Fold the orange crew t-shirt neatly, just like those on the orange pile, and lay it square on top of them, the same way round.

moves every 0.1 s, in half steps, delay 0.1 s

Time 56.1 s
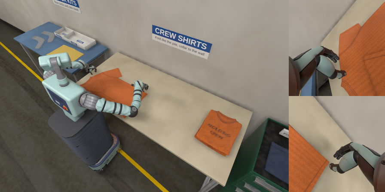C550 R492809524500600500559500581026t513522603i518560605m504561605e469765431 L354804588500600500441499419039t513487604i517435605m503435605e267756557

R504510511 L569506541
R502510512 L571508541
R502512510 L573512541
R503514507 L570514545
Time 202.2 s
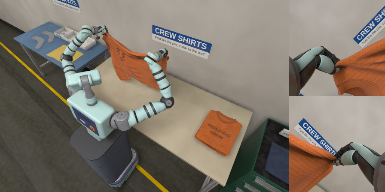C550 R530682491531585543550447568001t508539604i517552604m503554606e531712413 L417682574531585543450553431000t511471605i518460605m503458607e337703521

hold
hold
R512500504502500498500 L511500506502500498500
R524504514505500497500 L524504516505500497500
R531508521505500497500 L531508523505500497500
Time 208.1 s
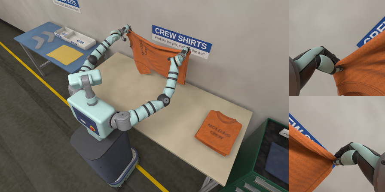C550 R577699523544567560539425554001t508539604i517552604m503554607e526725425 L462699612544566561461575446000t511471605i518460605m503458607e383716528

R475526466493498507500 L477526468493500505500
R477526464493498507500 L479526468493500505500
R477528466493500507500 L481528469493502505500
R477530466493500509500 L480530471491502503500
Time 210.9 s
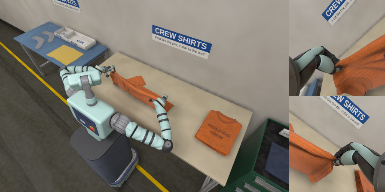C550 R531773459497595530561478576001t508539604i517552604m503554606e527755358 L419773552525593526447536423000t511471605i518460605m503458607e321735516

R472546457494496511500 L472546461487502506500
R470544457494496511500 L472544461487502506500
R472544457494498513500 L470544459487500506500e482494487
R472544457496496514500 L470544461485500504500e486492488
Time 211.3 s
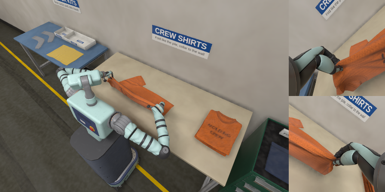C550 R524784450488596526561486578001t508539604i517552604m503554606e522756348 L412784543522596518445527421000t511471605i518460605m503458607e317735513

R474542460496496512500 L473542464487502504500e484498487
R474542462497498508500 L473540464489502504500e488502488
R473540464499500506500 L475538464e486506488
R473538464 L475538464496500501500
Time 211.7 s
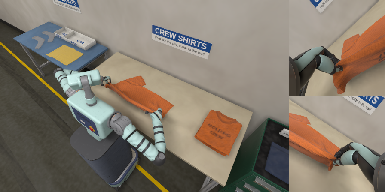C550 R519792442481595524560492580001t508539604i517552604m503553606e515759339 L407792536519598510444519419000t511471605i518460605m503458607e313734510

R477534466502500502500e458520467 L477534468
R479530468502500502500e458520469 L478532470
R480528471 L480528471
R482528471502502502500 L480528473
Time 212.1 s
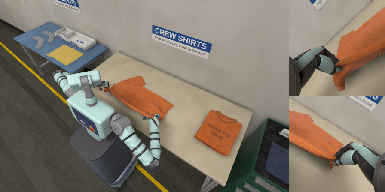C550 R513802434479594525560493579001t508539604i517552604m503553606e506764331 L401802528518598508444517419000t511471605i518460605m503458607e310737507

R480528471 L480528473
R480528473502500500500 L480526473
R484524475502500498500 L484524475502500498500
R487518480502502498500 L487520480
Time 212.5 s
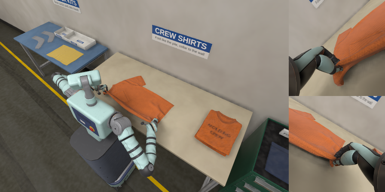C550 R508809428479594527561491579001t508539604i517552604m503553606e496766325 L397809522519598508444518419000t511471605i518460605m503458607e307740504

R492508489 L492510489
hold
hold
hold
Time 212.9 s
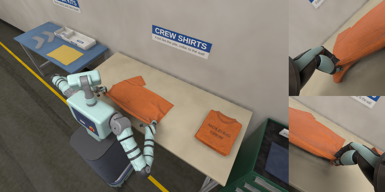C550 R507810426479594528562490578001t508539604i517552604m503553606e492767323 L396811520519598509444519419000t511471605i518460605m503458607e306742502

hold
hold
R500498500 L500496502
R502498500
hold
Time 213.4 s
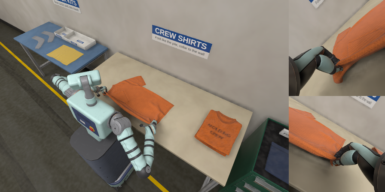C550 R507811427479594528562491578001t508539604i517552604m503553606e492767323 L396811520519598509444518419000t511471605i518460605m503458607e306742502

hold
hold
hold
R495502493502500500500 L497502493
R492506489 L492508487
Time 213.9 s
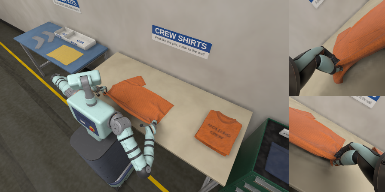C550 R507811427479594528562491578001t508539604i517552604m503553606e492767323 L396811521519598509444518419000t511471605i518460605m503458607e306742502

R490508486502500500500 L489512482502500498500
R490510484502500498500 L487514480
R489512482504502499500 L485516479502500498500
R489514482505502497500 L483516477502498498500
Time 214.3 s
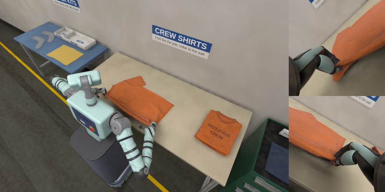C550 R505813424480593529562489578001t508539604i517552604m503553606e488767321 L394814517520597510444520420000t511471605i518460605m503458607e304744499

R488516484505502497500 L484516475505498497500
R490514484505502495500 L483516477505500497500
R492514487507502493500 L483516477505500495500e489508480
R492514489507504493500 L485514478507498495500
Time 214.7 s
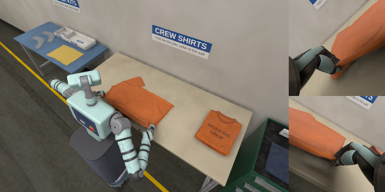C550 R503817421483593533562484576001t508539604i517552604m503553606e479768318 L390818512522597513445523420000t511471605i518460605m503458607e301747494

R493512493507504493500 L487512482507498495500
R496510497505504491500 L488510484507500497500
R500508502503504490500 L490508486507500497500
R503506505503502490500 L492504489507498497500
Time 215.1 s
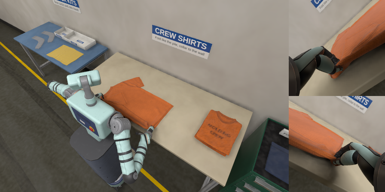C550 R502820419490592538563476574001t508539604i517552604m503554606e470770317 L387821508525595518446530421000t511471605i518460605m503458607e299750490

R505504507503502492500 L495502491506500499500
R505504507501502494500 L497502493504500501500
R504502503501500496500
R502498500500500498500
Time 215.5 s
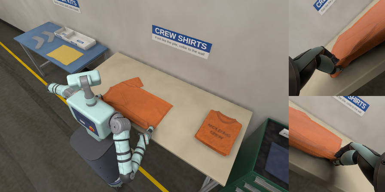C550 R503822421496592540563471572001t508539604i517552604m503554606e466774319 L386823506526594523447534422000t511471605i518460605m503458606e298752486

hold
hold
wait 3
L502500502
hold
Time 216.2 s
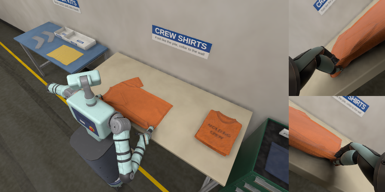C550 R503822421497591540563470572001t508539604i517552604m503554606e465774319 L386823506526594523447534422000t511471605i518460605m503458606e298752486

R502498502
L500498500
hold
hold
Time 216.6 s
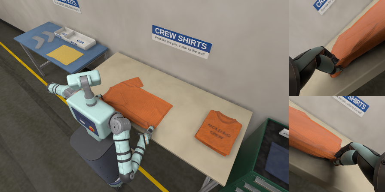C550 R503822421497591540563470572001t508539604i517552604m503554606e466774319 L386823507526594523447534422000t511471605i518460605m503458606e298752486

R501498496t508527486i500487495m500488494 L497498495500500498500t505470486i498517491m501510494
R503498492t506508496i501496499m500496497 L495498491t503488495i500498500m500497498
R503498492t505487500i501506501m500505499 L493500491500500498500t502509500i500481501m500483499
R503498494t505482500i501510501m500508499 L493498491500500498500t502517500i500476500m501481499
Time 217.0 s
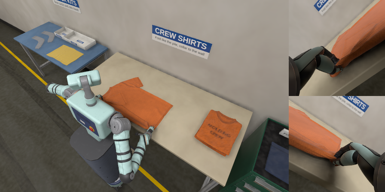C550 R503822420497591540563470572002t509538604i517552604m503554605e466773318 L385823505527593523448534422001t511470604i518457606m503455606e297752485

R503498494502500502500t503477499i500511501m500509500 L493498491500500498500t502520500i499477499m501484499
R503498496t500484499i500506500m500505500 L493498491501500496500t500512500i500488499m500489500
R503496496t499493500i500502500 L495498491t500504500i500496500
R503496496 L493498491m500497500
